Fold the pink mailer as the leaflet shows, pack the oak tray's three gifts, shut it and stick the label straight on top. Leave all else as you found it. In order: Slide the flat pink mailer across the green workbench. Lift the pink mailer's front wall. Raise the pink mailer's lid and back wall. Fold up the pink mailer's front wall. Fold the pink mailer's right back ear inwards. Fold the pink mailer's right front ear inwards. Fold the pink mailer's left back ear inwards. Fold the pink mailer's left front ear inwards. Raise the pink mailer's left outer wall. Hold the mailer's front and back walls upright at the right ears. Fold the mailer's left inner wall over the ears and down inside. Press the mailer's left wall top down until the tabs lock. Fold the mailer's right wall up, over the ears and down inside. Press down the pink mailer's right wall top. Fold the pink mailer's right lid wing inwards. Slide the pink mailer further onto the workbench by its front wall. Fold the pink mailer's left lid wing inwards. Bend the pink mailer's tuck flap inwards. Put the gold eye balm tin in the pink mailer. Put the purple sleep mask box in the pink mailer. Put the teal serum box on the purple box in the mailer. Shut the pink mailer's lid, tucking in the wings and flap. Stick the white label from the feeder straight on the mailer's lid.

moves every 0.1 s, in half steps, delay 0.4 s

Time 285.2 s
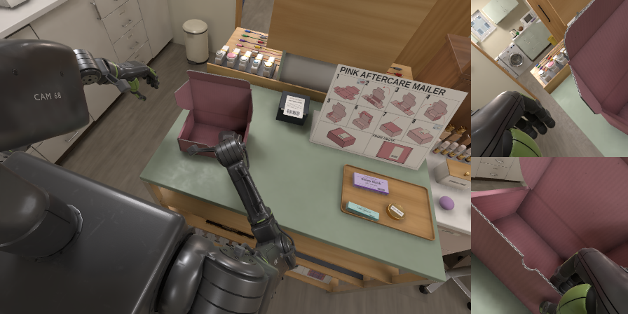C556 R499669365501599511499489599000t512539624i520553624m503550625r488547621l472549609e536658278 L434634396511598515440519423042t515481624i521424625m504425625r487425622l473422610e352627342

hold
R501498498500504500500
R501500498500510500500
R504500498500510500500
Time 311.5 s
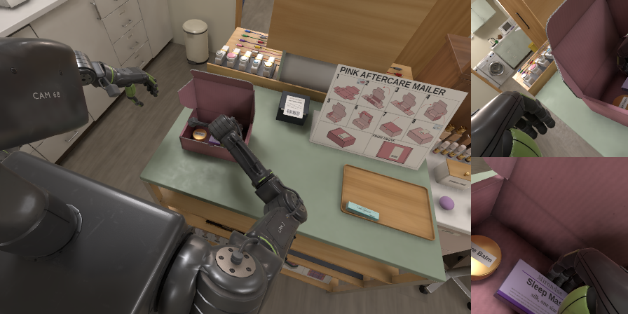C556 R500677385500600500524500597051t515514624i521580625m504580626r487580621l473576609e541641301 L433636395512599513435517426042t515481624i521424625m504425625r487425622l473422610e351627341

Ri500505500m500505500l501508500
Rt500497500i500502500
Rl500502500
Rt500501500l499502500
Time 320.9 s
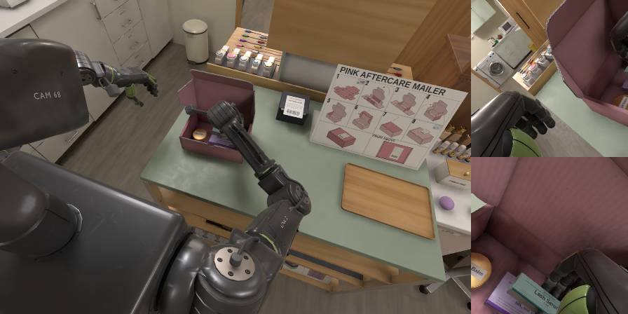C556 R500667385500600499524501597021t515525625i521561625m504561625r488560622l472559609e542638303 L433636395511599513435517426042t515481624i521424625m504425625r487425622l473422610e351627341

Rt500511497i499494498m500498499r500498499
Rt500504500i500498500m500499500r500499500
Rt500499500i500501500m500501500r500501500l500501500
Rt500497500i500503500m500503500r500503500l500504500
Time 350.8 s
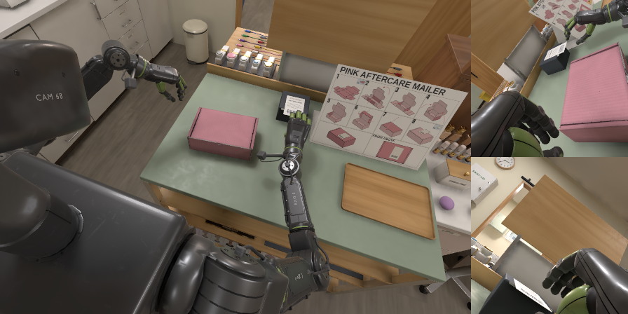C556 R562660396520550584512414549031t515523624i521570625m504570625r488570621l473572609e551652268 L456641402516599505407517468010t515466624i521440626m504441625r487440622l472437609e370628353

R497496501 L498498499
R496496502
L498498499
hold
L498498499
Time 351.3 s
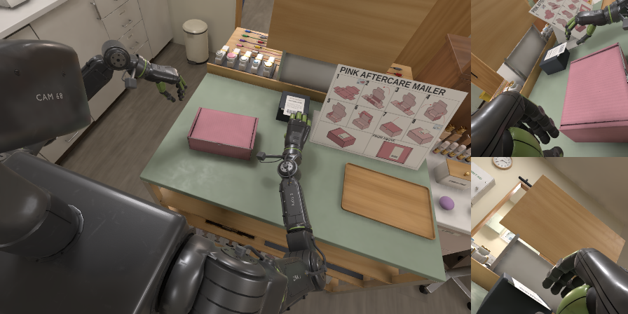C556 R562660396521550584512413548031t515523624i521570625m504570625r488570621l473572609e551652268 L456641402516599505407517468010t515466624i521440626m504441625r487440622l472437609e370628353

hold
R501498503
R505502522
R508506540
R509506546
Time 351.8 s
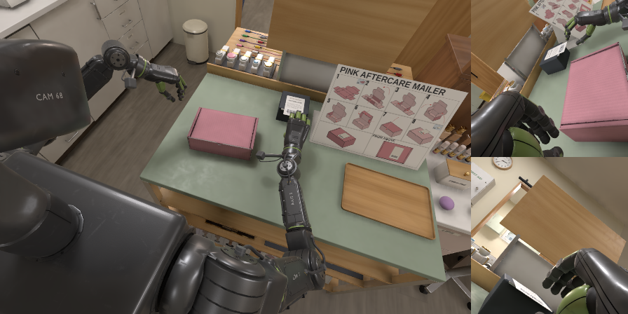C556 R562660397521550584512413548031t515523624i521570625m504570625r488570621l473572609e551652268 L455641402516599505407517468010t515466624i521440626m504441625r487440622l472437609e370628353

R509506541
R510504532500502500500
R507500526
hold
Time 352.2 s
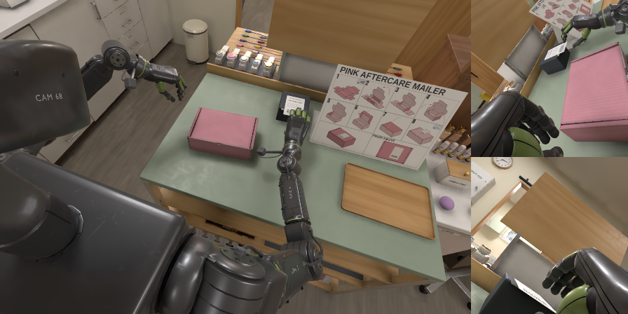C556 R563661404521550584512413548031t515523624i521570625m504570625r488570621l473572609e550650276 L455641402516599505407517468010t515466624i521440626m504441625r487440622l472437609e370628353

hold
hold
R499498497
hold
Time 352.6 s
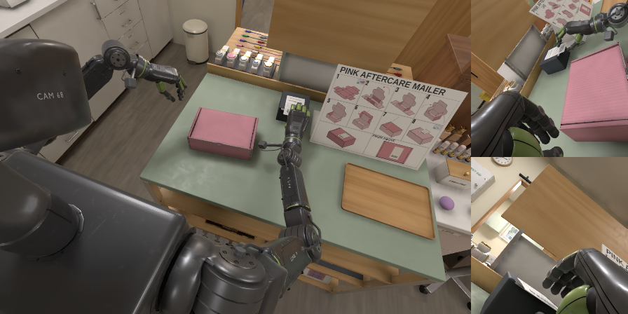C556 R565662410521550584512413548031t515523624i521570625m504570625r488570621l473572609e550647283 L455641402516599505407517468010t515466624i521440626m504441625r487440622l472437609e370628353

Rt500505500i500495500m500495500r500496500l500495500
hold
Rt500505500i500495500m500495500r500496500l500495500
Rt500505500i500495500m500495500r500496500l500495500
Rt500504500i500495500m500495500r500496500
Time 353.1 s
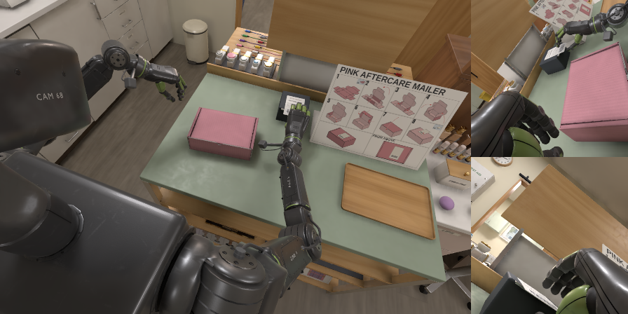C556 R565662410521550584512413548029t515524624i521569625m504568625r488569621l473571609e550647283 L455641402516599505407517468010t515466624i521440626m504441625r487440622l472437609e370628353

Rt500504500i500495500m500494500r500496500l500496500
Rt500504500i500495500m500494500r500496500l500496500
Rt500505500i500495500m500494500r500496500l500496500
Rt500505500i500494500m500494500r500496500l500496500
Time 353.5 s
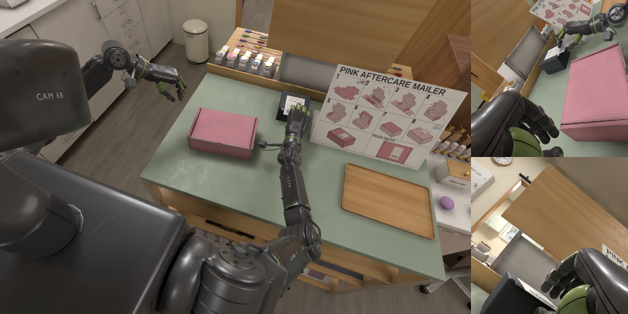C556 R565662410521550584512413548015t515531624i521562625m504561626r488563621l473564609e550647283 L455641402516599505407517468010t515466624i521440626m504441625r487440622l472437609e370628353

Rt500505500i500494500m500495500r500496500l500496500
Rt500505500i500495500m500499500r500496500l500496500
Rt500504499i500498499m500498499r500490500l500492500
Rt501509496i500496497m500496497l500493500
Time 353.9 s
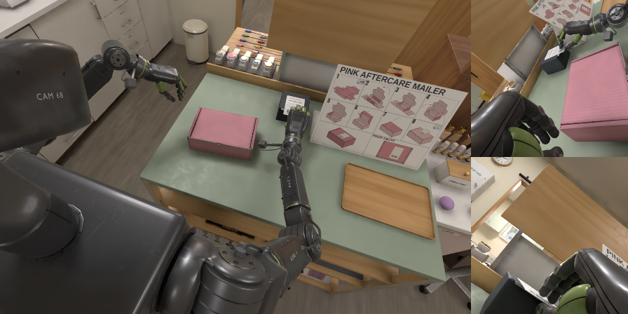C556 R565662410521550584512413548003t515536625i521555626m504554626r488558621l473559609e550647283 L455641402516599505407517468010t515466624i521440626m504441625r487440622l472437609e370628353

Rt502514494i499493496m501494497
Rr501498499
Rt501514495i500493497r501497499l500499500
Rm500495498
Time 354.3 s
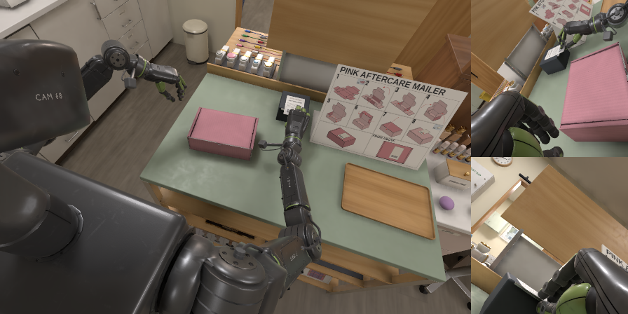C556 R565662410522550584512413548000t515538625i521553626m504553626r487550622l472551609e550647283 L455641402516599505407517468010t515466624i521440626m504441625r487440622l472437609e370628353

hold
hold
hold
hold
hold
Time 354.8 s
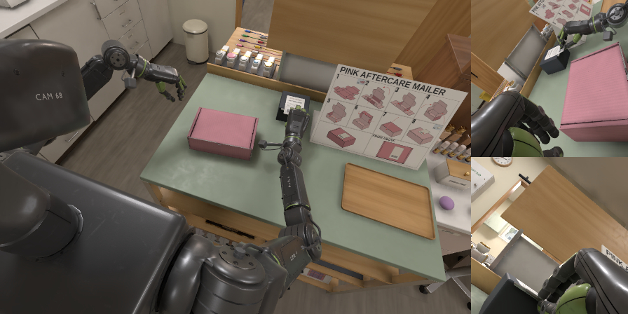C556 R565662410522549584512413548000t515539624i522552625m504552626r488550622l473549609e550647283 L455641402516599505407517468010t515466624i521440626m504441625r487440622l472437609e370628353

R497494493
R496484488
R494476480
R493470474t501512496r501496498
R494464472
R493460470t501511496r500499499
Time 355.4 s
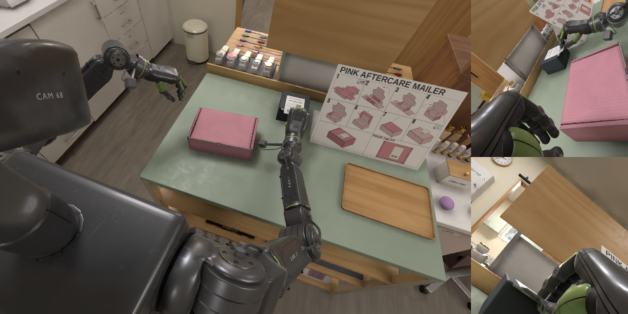C556 R565661410522550584512413548000t515540624i522552625m504552625r488550622l473549609e549648282 L455641403516599505407517468010t515466624i521440626m504441625r487440622l472437609e370628353

R491454461
R486452451
R478452441
R467452439500498500500
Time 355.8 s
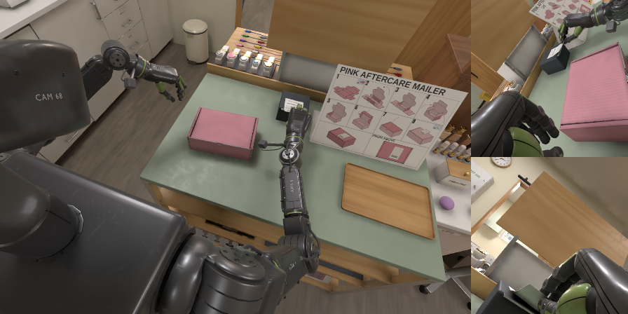C556 R563654404521550584512413548000t515541624i522552625m504551625r488546620l473549609e549651276 L455641402516599505407517468010t515466624i521440626m504441625r487440622l472437609e370628353

R447454453500494500500
R427456470500492500500
R404460491502492501500e504490519
R389462508502492501500
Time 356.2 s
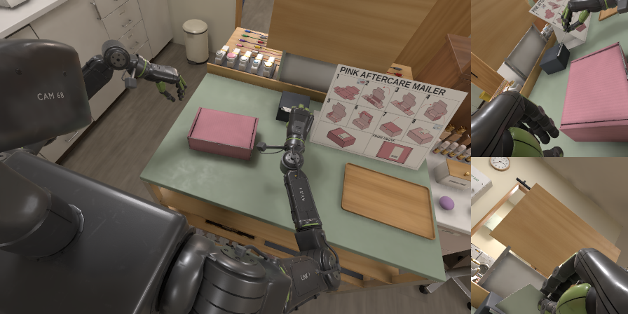C556 R559644392521550584512413549000t515541624i522552625m504551625r488547621l473549609e560645265 L455641402516599505407517468010t515466624i521440626m504441625r487440622l472437609e370628353

R379468511500490500500
R375476507500492500500
R373490498e447532550
R373506491500502500500e432540544
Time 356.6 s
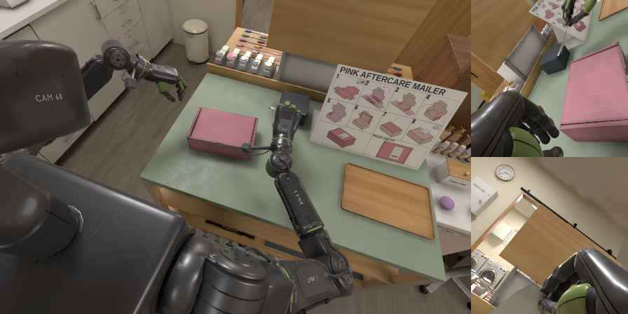C556 R540636390516550585510413549000t515541624i522552625m504551625r488547621l473549609e561643267 L455641402516599505407517468010t515466624i521440626m504441625r487440622l472437609e370628353

R375516488500506500500e417548538
R384520486500506500500e413546530
R426512489
hold
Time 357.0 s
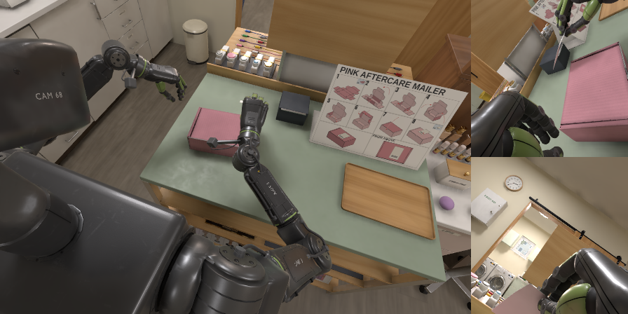C556 R513634390514550585508413549000t515541624i522552625m504551625r488547621l473549609e550650277 L455641402516599505407517468010t515466624i521440626m504441625r487440622l472437609e370628353

hold
R504498498
R502498497
R502502497499502494500 L499498497
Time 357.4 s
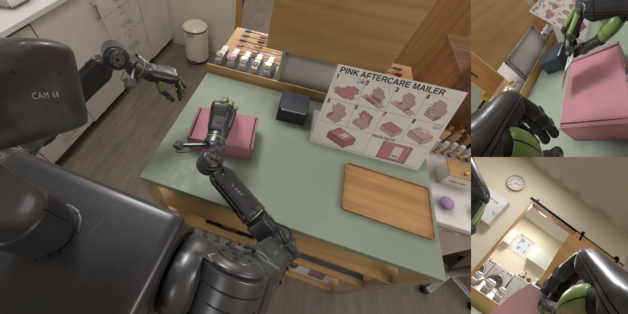C556 R496637388517550585509413549000t515541624i522552625m504551625r488547621l473549609e537656281 L455641403516599505407517468010t515466624i521440626m504441625r487440622l472437609e370628353

R504508493497504489500
R505512492497504489500
R505516489498502492500
R503522488496502495500
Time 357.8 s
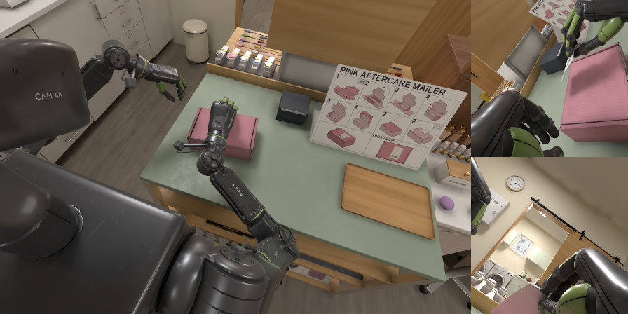C556 R497637388518550585508414550000t515541624i522552625m504551625r488547621l473549609e538656281 L455641402516599505407517468010t515466624i521440626m504441625r487440622l472437609e370628353

R501526487494502498500
R499528483489500503500
R498530480483500504500
R498532480478500505500e507498500
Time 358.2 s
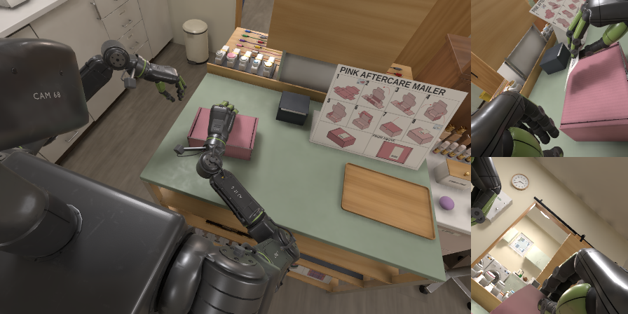C556 R497641387523551583504414552000t515541624i522552625m504551625r488547621l473549609e538657279 L455641402516599505407517468010t515466624i521440626m504441625r487440622l472437609e370628353

R497532482473500505500e507494504
R499532487471500505500e504494509
R497528489471500505500
R498518492481500504500
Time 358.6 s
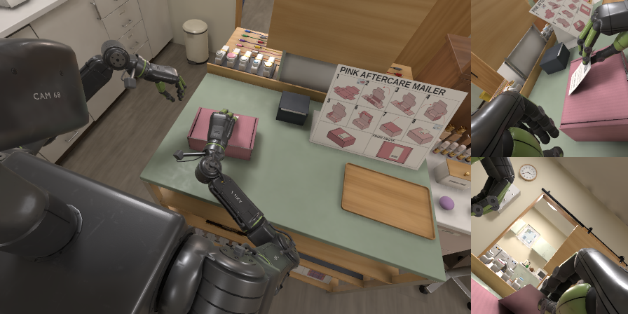C556 R497649383522561576506421561000t515541624i522552625m504551625r488547621l473549609e538657277 L455641402516599505407517468010t515466624i521440626m504441625r487440622l472437609e370628353

hold
hold
hold
hold
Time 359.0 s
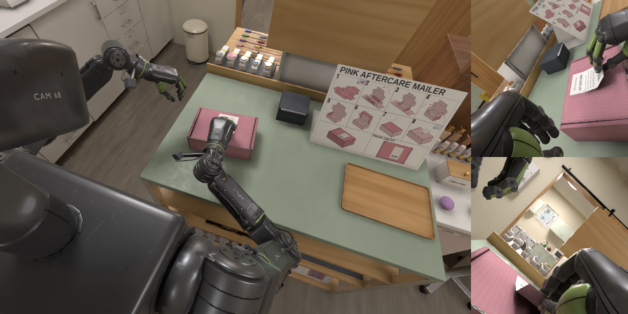C556 R496655380519575564508434575000t515541624i522552625m504551625r488547621l473549609e538656279 L455641403516599505407517468010t515466624i521440626m504441625r487440622l472437609e370628353

hold
R503500495
hold
Ri498493497m500495497
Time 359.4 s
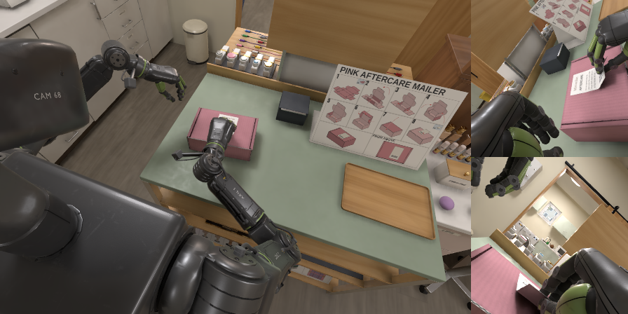C556 R496655380519575563509435575000t515541624i522552625m504551625r488547621l473549609e538656279 L455641402516599505407517468010t515466624i521440626m504441625r487440622l472437609e370628353

hold
hold
hold
L548506488500514504500
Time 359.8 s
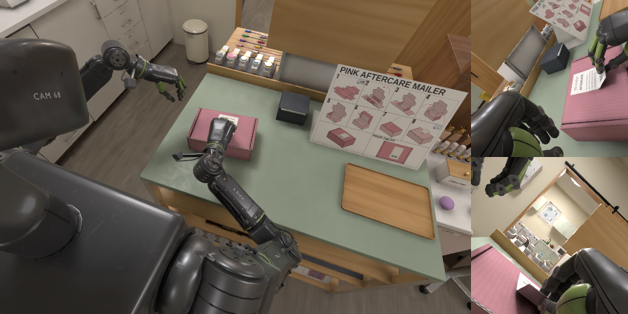C556 R496656380519575563508434575000t516541624i521552625m504551625r488547621l473549609e539657279 L455641402516599505407517468010t515466624i521440626m504441625r487440622l472437609e370628353

L595512477499528509500
L618516470499536513500
L614518473499534513500
L603522472501528510500
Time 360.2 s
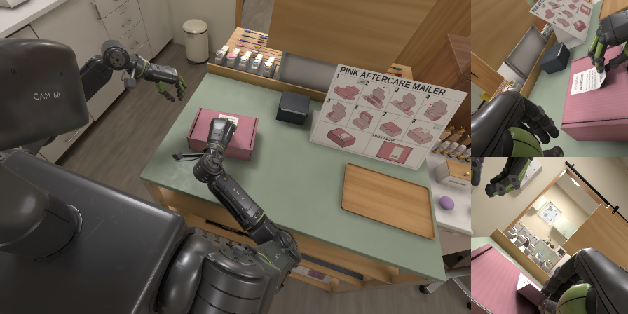C556 R496656380519575563508435575000t515541624i520552625m504551625r488547621l473549609e539657279 L458642402515599505406516471010t515466624i521440626m504441625r487440622l472437609e373628355

L590526474500522507500
L574532476500514504500
L559536478
L541536483500502500500
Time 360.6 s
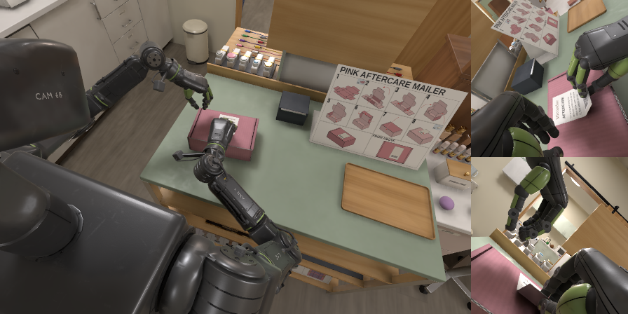C556 R497656380519575563509435575000t515541624i520552625m504551625r488547621l473549609e539657279 L482646396507600500400507495011t515466624i521440626m504440625r487440622l472437609e395627361

L529534488
L514530492
L506526494
L499524497
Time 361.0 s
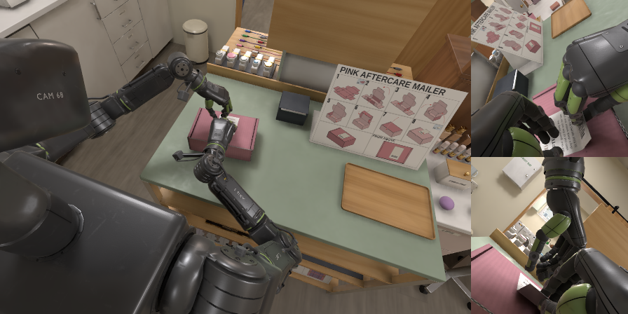C556 R497656380519575563509435575000t515541624i520552625m504551625r488547621l473549609e539657279 L495654392505600499400505502011t515466624i521440626m504440625r487440622l472437609e407628360

L498526499
L498526499
L498526499t498501500
hold
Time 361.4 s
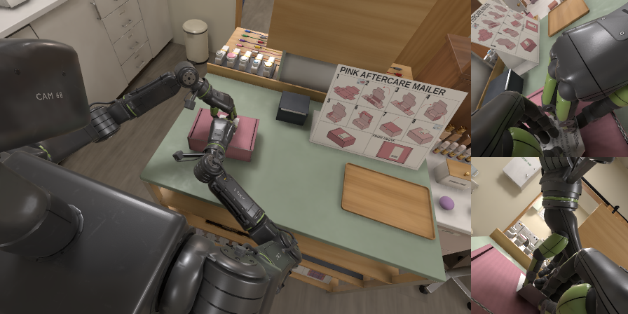C556 R497656380519575563508435575000t515540624i520552625m504551625r488548621l473549609e539657279 L498659391505600500400505502010t516466624i521440625m504440625r487440622l472437609e408630359

Rt500511496i500494498m501496498
Rt500508497i500495499m500497499 Li500501500
R500494500t500503499i500498499m500499499 L497528498t499495499i500503499m500501500
Rt500499500i500501500m500501500r500501500l500501500 L497530498t500491497i500505498m500502499
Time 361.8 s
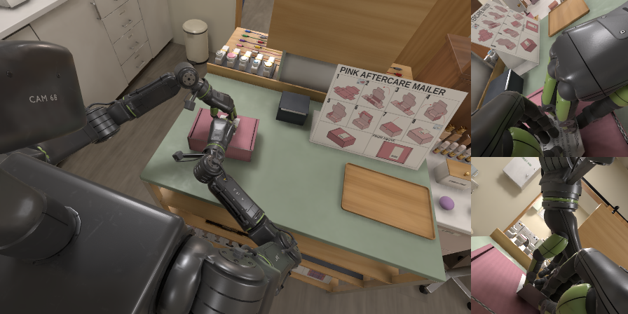C556 R497656380519575563508435575000t515540624i520552625m504551625r488548621l473549609e539656279 L498659391505600500400505502010t516466624i521441625m504440625r487440622l472437609e409630359

R501494498t500497500i500504500m500503500r500504500l500504500 Lt500489497i500506498
R501494498t500496500i500506500m500506500r500506500l499505500
Rt501492499i500510500m500511500r500514501l499514501 L502528497500500500500t500490498m500501500
R501496498t501492499l500511500 Li500501500
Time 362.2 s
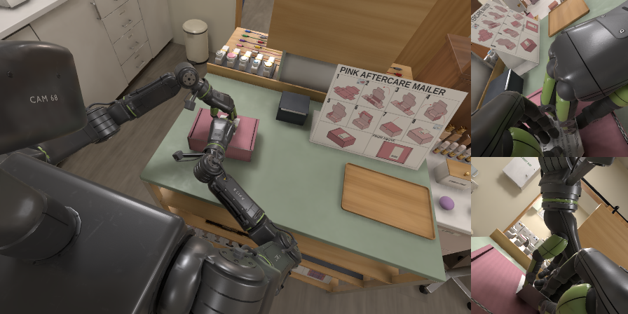C556 R497656380519575563508434575000t515539624i520552625m504551625r488548621l473549609e539656279 L497659391505600500400505502007t517465623i521444624m504441625r487440622l472437609e408630359

R502496497t501493499i501505500r500509500l500508500
R500494496m500502501l501505500 Lt499496499i500499500
R501494491 Lt499499500i500498501
R500496488t499500500m500501500 Lt498501501i500497501m500498501
